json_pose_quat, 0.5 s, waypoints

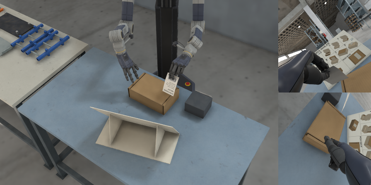R 542 -199 985, -13 -31 -94, 58 75 -33, 0, tips 56 103 74, 26 142 99, 6 36 72, -17 145 98, -39 121 88. L 648 93 1053, 57 -29 -77, -69 34 -64, 0, tips 15 -41 125, 24 -52 126, 6 -55 125, -10 -41 61, -21 -40 55. Base. Camera 1882 171 2284, -66 -15 -74, -14 99 -7
{"right": {"position": [0.542, -0.199, 0.985], "rotation": [0.012, -0.313, -0.934, 0.171], "gripper": 0.000, "thumb": [0.056, 0.103, 0.074], "index": [0.026, 0.142, 0.099], "middle": [0.006, 0.036, 0.072], "ring": [-0.017, 0.145, 0.098], "little": [-0.039, 0.121, 0.088]}, "left": {"position": [0.648, 0.093, 1.053], "rotation": [0.179, -0.494, 0.800, -0.289], "gripper": 0.000, "thumb": [0.015, -0.041, 0.125], "index": [0.024, -0.052, 0.126], "middle": [0.006, -0.055, 0.125], "ring": [-0.010, -0.041, 0.061], "little": [-0.021, -0.040, 0.055]}, "base": [0.000, 0.000, 0.000]}

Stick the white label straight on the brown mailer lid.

{"right": {"position": [0.578, -0.192, 0.993], "rotation": [-0.016, -0.292, -0.934, 0.208], "thumb": [0.056, 0.103, 0.075], "index": [0.026, 0.144, 0.097], "little": [-0.039, 0.122, 0.087]}, "left": {"position": [0.641, -0.015, 1.044], "rotation": [0.177, -0.481, 0.808, -0.292], "thumb": [0.015, -0.046, 0.123], "index": [0.024, -0.049, 0.124], "middle": [0.006, -0.052, 0.124], "ring": [-0.010, -0.041, 0.060]}}
